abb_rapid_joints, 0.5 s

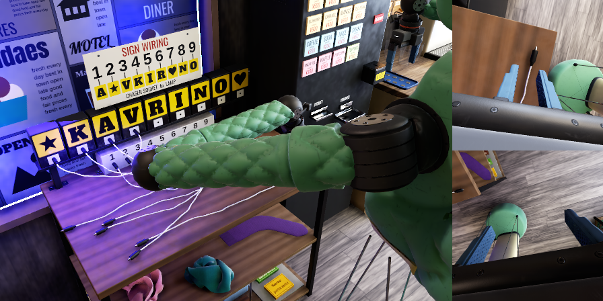R joints 83 82 -70 135 -81 100 -126, 507 -402 366, 0 0 -100, 0 -100 0, 110. L joints 67 37 -88 123 68 -65 -1, 574 -47 105, 3 -42 -91, -100 -6 0, 30. Torso joints 717. Base. Camera -305 800 928, 71 -42 -57, -53 -85 -2
T_ROB_R: MoveAbsJ [83.1,82.2,-69.8,135.4,-81.4,100.0,-126.2], vmax, fine, tool0;
T_ROB_R: g_MoveTo 110.0;
T_ROB_L: MoveAbsJ [66.9,37.0,-87.7,123.2,67.9,-65.2,-0.6], vmax, fine, tool0;
T_ROB_L: g_MoveTo 29.7;
Set_torso [716.8];
Set_base [0.0,0.0,0.0];

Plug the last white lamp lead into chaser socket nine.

T_ROB_L: MoveAbsJ [65.2,36.0,-89.2,122.3,67.0,-64.1,-3.9], vmax, fine, tool0;
